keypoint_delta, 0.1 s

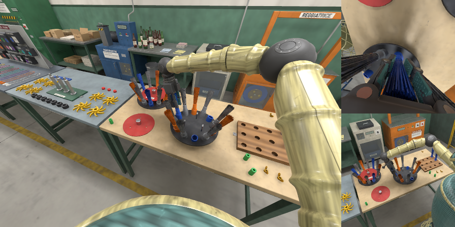R 33 474 625, 25 95 -18, 51 3 86, 26. Base. Camera 628, 0 67 75, 100 0 0

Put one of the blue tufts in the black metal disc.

R500501500485499474516502527 B500500500
